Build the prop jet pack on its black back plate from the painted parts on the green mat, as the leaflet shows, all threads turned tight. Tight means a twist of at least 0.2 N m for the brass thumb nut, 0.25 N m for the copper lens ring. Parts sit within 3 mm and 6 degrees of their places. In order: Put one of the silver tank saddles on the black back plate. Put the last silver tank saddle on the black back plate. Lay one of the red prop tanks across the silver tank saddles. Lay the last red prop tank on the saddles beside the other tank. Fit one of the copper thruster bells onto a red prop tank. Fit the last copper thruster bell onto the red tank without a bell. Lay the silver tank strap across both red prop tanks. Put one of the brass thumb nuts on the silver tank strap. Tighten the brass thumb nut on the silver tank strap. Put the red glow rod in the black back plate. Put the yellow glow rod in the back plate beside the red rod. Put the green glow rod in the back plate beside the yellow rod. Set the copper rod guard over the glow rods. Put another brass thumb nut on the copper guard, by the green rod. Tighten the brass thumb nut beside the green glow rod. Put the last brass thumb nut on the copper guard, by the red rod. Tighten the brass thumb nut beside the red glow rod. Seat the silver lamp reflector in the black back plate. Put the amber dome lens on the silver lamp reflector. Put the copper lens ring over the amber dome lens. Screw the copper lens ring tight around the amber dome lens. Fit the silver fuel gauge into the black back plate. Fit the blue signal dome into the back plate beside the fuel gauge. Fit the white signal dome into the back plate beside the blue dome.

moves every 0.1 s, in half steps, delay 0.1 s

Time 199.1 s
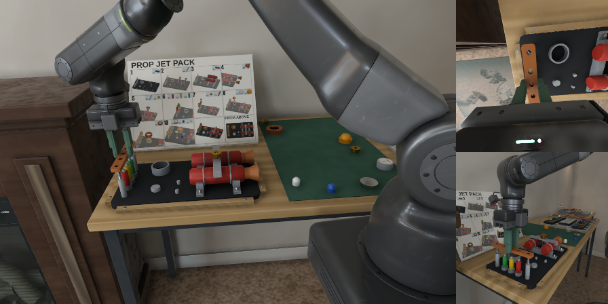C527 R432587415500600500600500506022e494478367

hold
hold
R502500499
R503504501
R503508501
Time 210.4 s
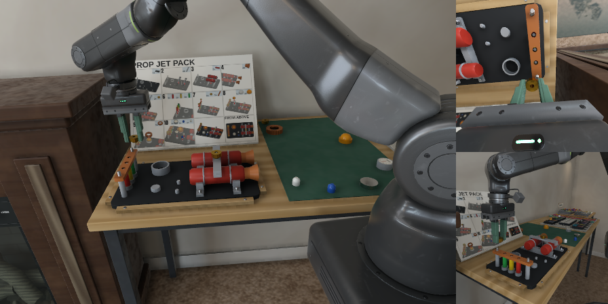C527 R433584431501600500400501495025e494483376

hold
hold
hold
hold
hold
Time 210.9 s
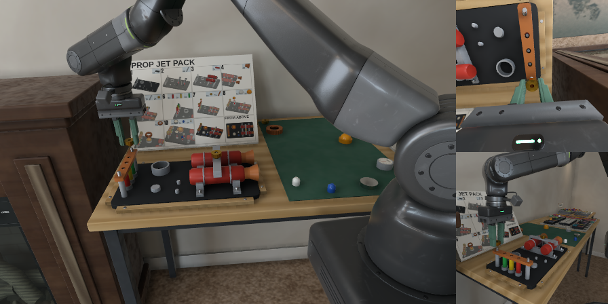C527 R431586431500600500400500494025e493485376

R504498499
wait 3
R503500497
R503504497
R503506497
R503508497
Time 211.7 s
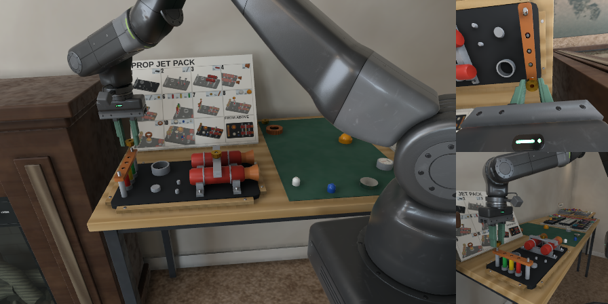C527 R431587431500600500400500494025e493485376

R503510497
R502510499
R502506499
hold
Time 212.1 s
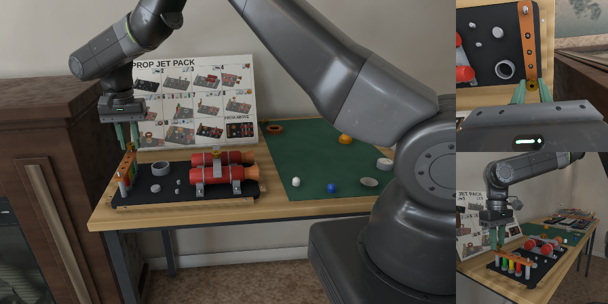C527 R431589431500600500400500494025e492486376

hold
R502498499498544501500
R502500499500586500500
R502500499500602500500
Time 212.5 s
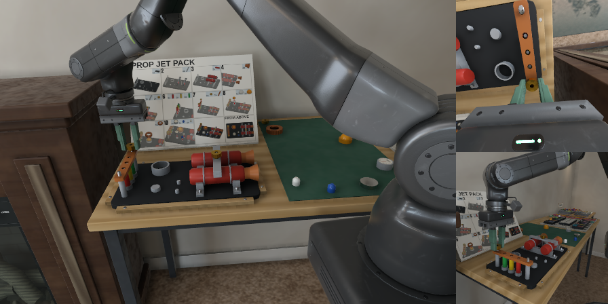C527 R431589431500600500400500499025e492486377

R502498499500602500500
R502498499500602500500
R502498499500602500500
R504498499499604498500
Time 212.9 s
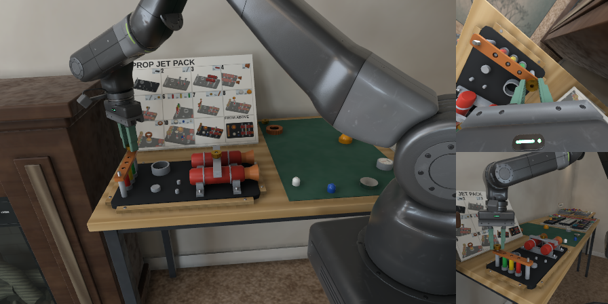C527 R431589431500600500434500575025e492486377

R504498499499604498500
R504498499500602500500
R504498499500602500500
R504498499499602498500
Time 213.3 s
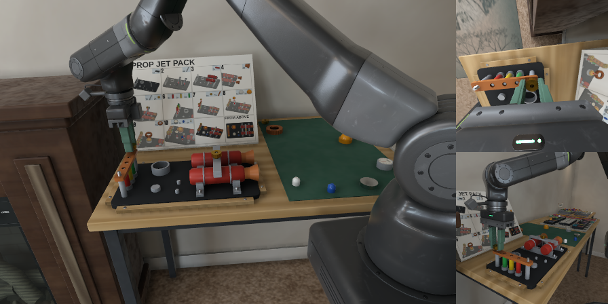C527 R431589431500600500506500600025e492486377

R504498499499604498500
R504498499500604500500
R504498499500602500500
R503498497500602500500
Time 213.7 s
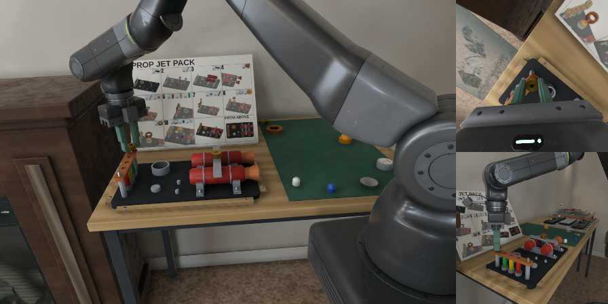C527 R431589431500600500568500573025e492486377

R503498497500602500500
R503498497500602500500
R503498497500604500500
R503498497500604500500
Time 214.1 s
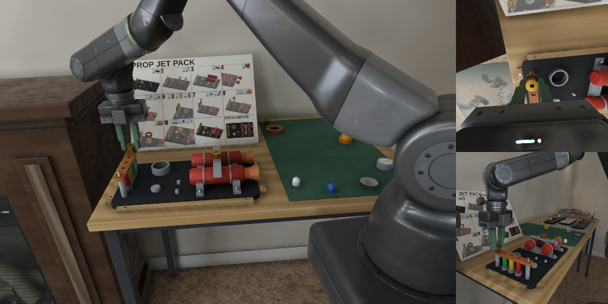C527 R431590431500600500600500495025e492486377

R503498497498602501500
R503498497498602501500
R503498497499604498500
R503498497499604498500
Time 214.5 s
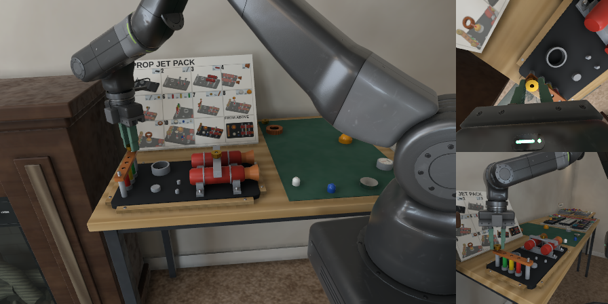C527 R431590431499600500567500426025e492486377

R503498497500602500500
R501498497500602500500
R501498497500596500500
R501498497500560500500
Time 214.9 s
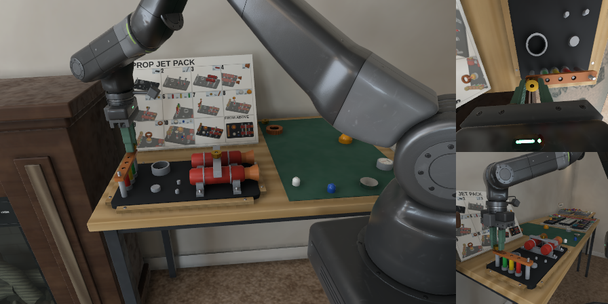C527 R431590431500600500505500400025e492486377

hold
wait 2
R502498499500500500510
R502498499500500500509
hold
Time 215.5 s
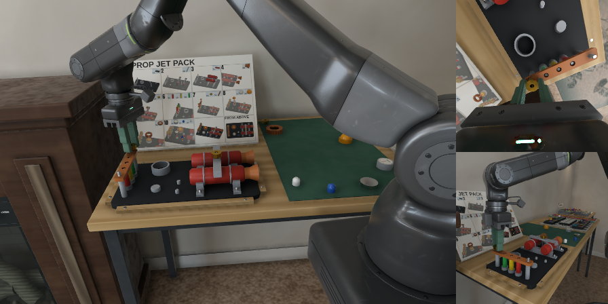C527 R431590431501600500469500405025e492486377

hold
hold
hold
R501498497501476502500
R501498497501432502500
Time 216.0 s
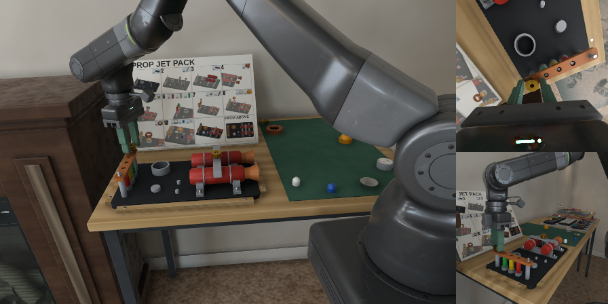C527 R431590431501600500469500405034e492486377

R503498497500400500500
R504498499500390500500
R502498499500390500500
R502498499500390500500
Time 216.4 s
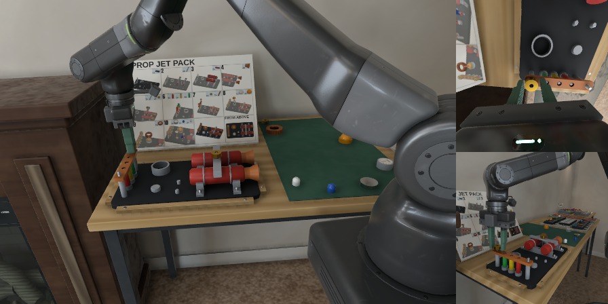C527 R431590431500600500524500403034e492486377

R501498497500390500500
R502498499498390501500
R502498499498390501500
R502498499501390502500
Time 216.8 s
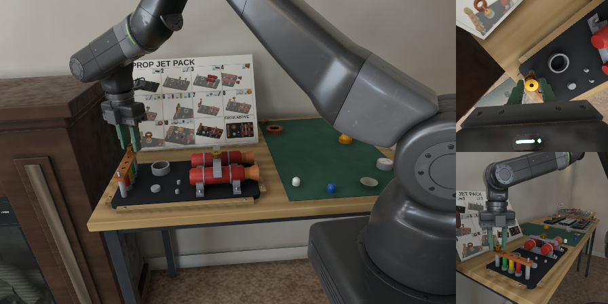C527 R431590431500600500588500453034e492486377

R501496497501390502500
R503496497500390500500
R502498499500390500500
R502498499501390502500
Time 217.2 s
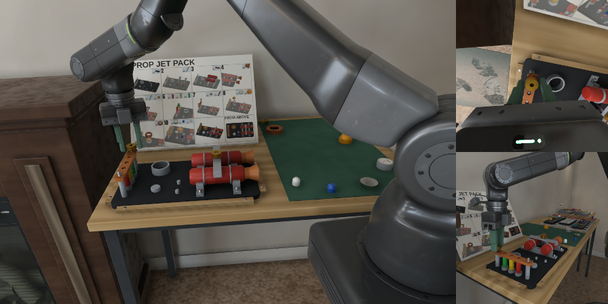C527 R431590431500600499590500543034e492486377

R502498499501390502500
R502496499500390500500
R501498497500390500500
R501498497501392502500
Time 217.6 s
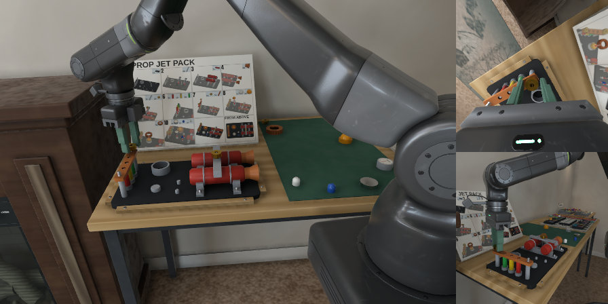C527 R431590431500600499528501596034e492486377

R504498499501392502500
R504498499500390500500
R502498499500390500500
R499498498501390502500
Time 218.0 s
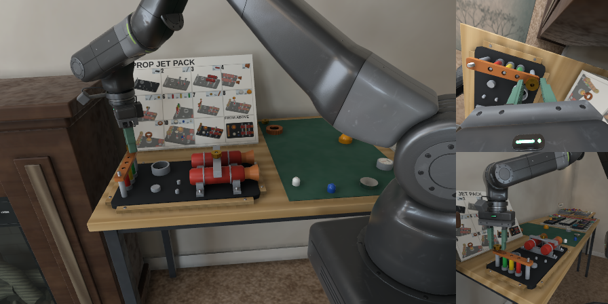C527 R431590431500600499448501586034e492486377

R501496497501390502500
R503496497501390502500
R502498499501390502500
R502498499501390502500
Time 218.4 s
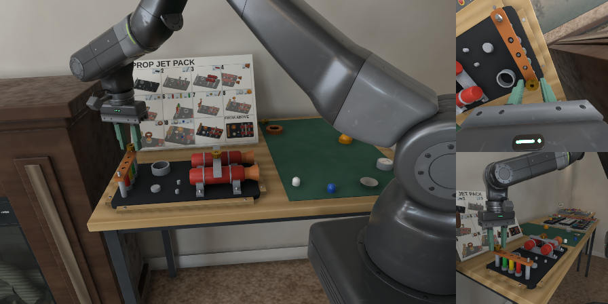C527 R431590431500600499402500519034e492486377

R502498499500390500500
R502498499500390500500
R502498499501416502500
R501498497501460502500
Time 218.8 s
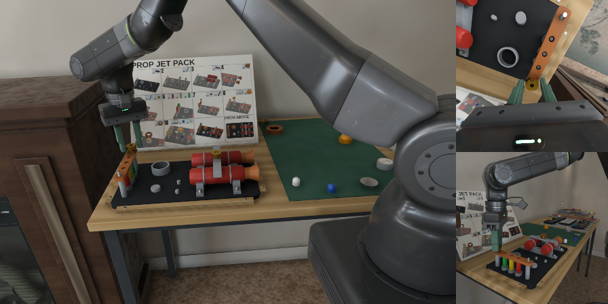C527 R431590431500600499420500440034e492487377

hold
hold
R504496499500500500500
hold
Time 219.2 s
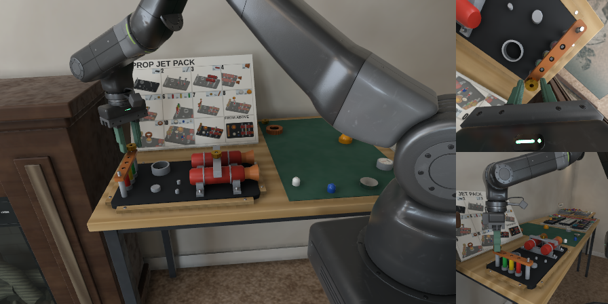C527 R431590431500600499432499426034e492486377

R502498499
R502500499500500500466
R502498499
hold
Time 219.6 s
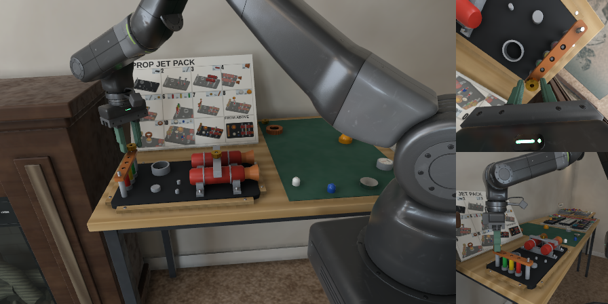C527 R431590431500600499433499426034e492486377

hold
hold
hold
R501498497500526500500
R501498497502570499500
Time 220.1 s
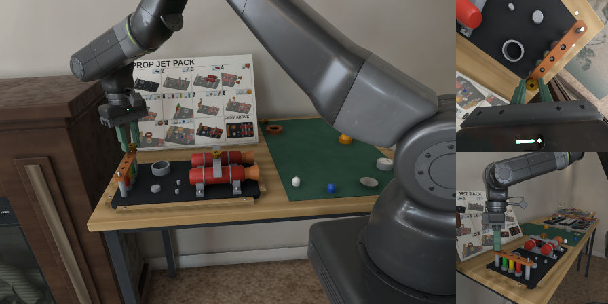C527 R431590431500600499433499426025e492486377

R501498497502600499500
R501498497500608500500
R502498499500610500500
R502498499500610500500
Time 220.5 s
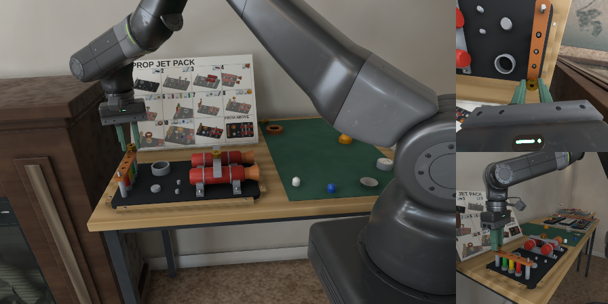C527 R431590431500600500401500483024e492486377

R502498499500610500500
R501498497500610500500
R501498497500610500500
R501498497500610500500
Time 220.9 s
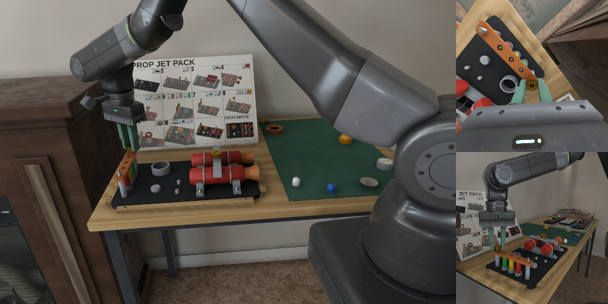C527 R431590431500600500415500553024e492486377

R503498497500610500500
R503498497500610500500
R503498497499610498500
R503498497497610499500
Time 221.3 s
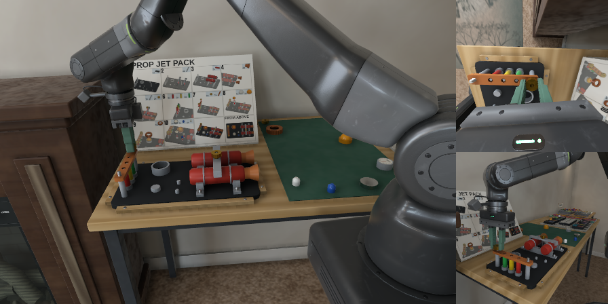C527 R431590431500600500493500600024e492486377

R502498499500610500500
R502498499500610500500
R502498499500610500500
R502498499500610500500
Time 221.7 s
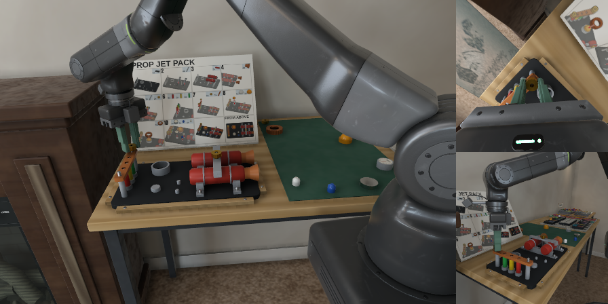C527 R431590431500600500569500572024e492486377

R501498497500610500500
R501498497500610500500
R501498497500610500500
R502498499500610500500
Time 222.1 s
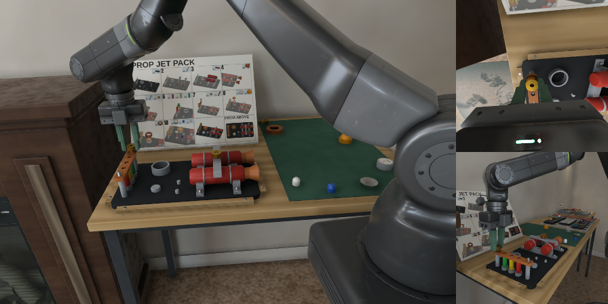C527 R431590431500600500600500507024e492486377

R502498499500610500500
R502498499500610500500
R501498497500610500500
R501498497500610500500
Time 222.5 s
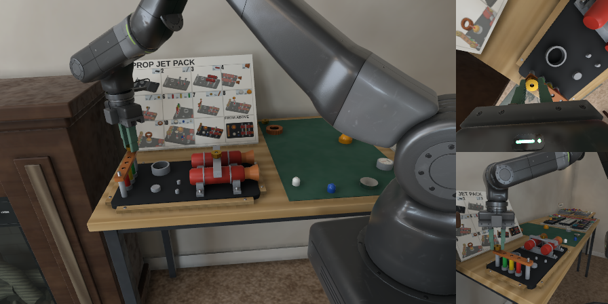C527 R431590431500600500565500424024e492486377

R501498497498610501500
R502498499498610501500
R502498499500586500500
R502498499500542500500
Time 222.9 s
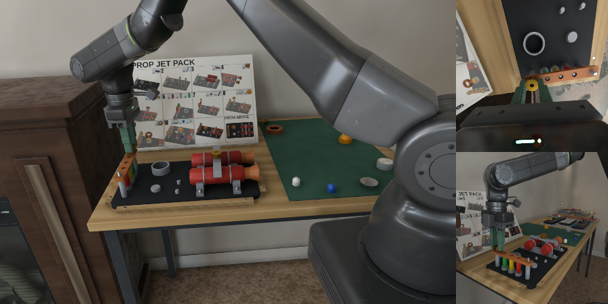C527 R431590431500600500487500401024e492486377

hold
hold
R501498497500500500510
hold
hold
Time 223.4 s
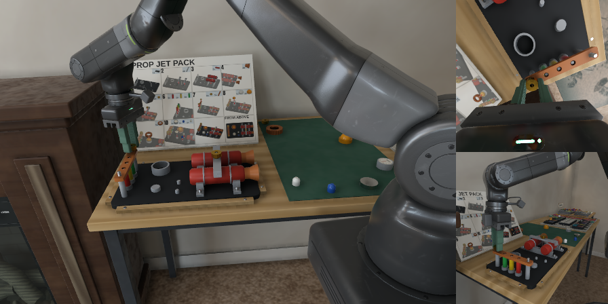C527 R431590431500600500468500405024e492486377

hold
hold
hold
R504498499500492500500
R504498499500452500500
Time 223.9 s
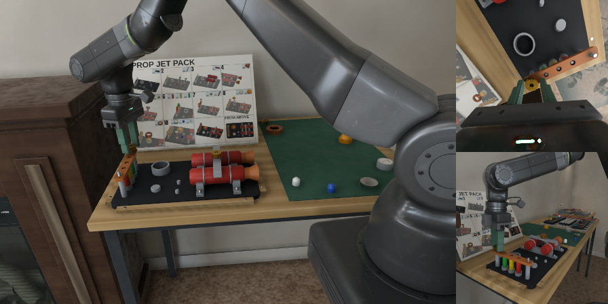C527 R431590431500600500469500405034e492486377

R502498499500412500500
R502498499500394500500
R502498499500390500500
R502496499499390503500
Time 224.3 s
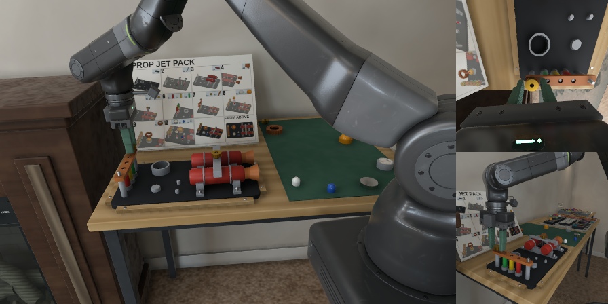C527 R431590431500600500523500403034e492487377

R501496497499390503500
R504498499500390500500
R501498497502390499500
R501498497500390500500
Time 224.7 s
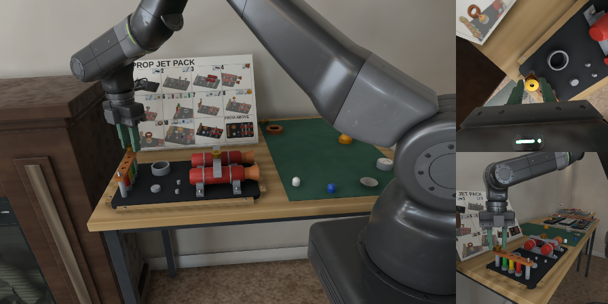C527 R431590431500600499588500452034e492486377

R502498499500390500500
R502498499501390502500
R502498499501390502500
R504498499500390500500
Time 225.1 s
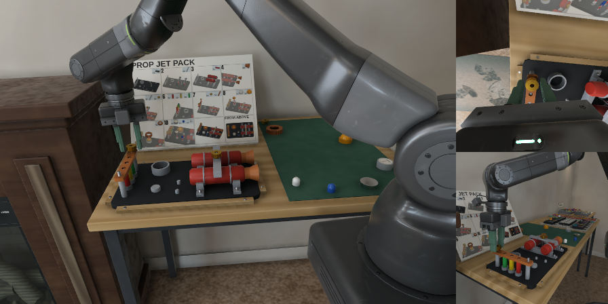C527 R431590431500600500594500534034e492486377

R504498499500390500500
R501498497500392500500
R501498497500392500500
R501498497500390500500
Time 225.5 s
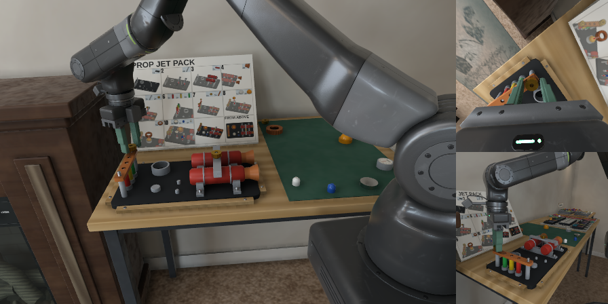C527 R431590431500600500548500588034e492486377

R502496499501390502500
R502496499501390502500
R504498499500390500500
R502498499500390500500
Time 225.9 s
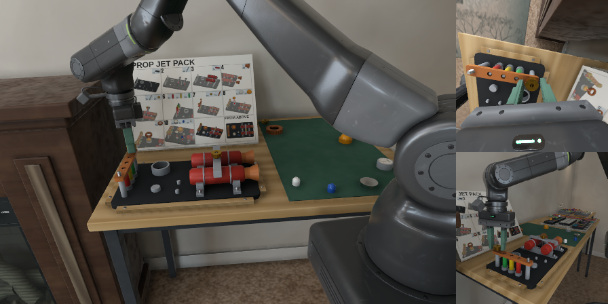C527 R431590431500600499467500594034e492486377

R502498499501390502500
R502498499501390502500
R501498497500390500500
R501498497500390500500
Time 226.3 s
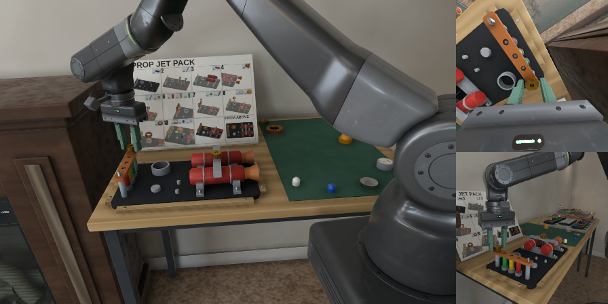C527 R431590431500600499408500539034e492486377

R501498497501390502500
R504496499501390502500
R504496499501398502500
R502498499500436500500
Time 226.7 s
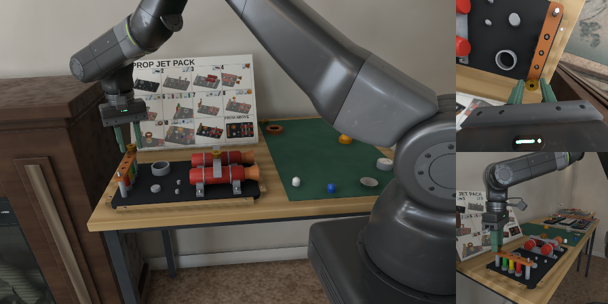C527 R431590431500600499414500448034e492486377

R502500499500478500500
hold
hold
R501496497500500500466
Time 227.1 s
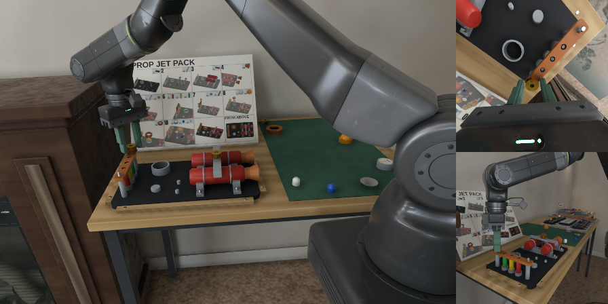C527 R431590431500600499433500426034e492487377

hold
hold
hold
hold
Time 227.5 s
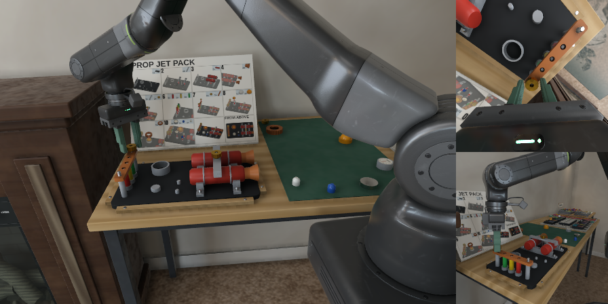C527 R431590431500600499433500426034e492487377

hold
R502498499500508500500
R502498499500546500500
R502498499500588500500
R502498499500606500500
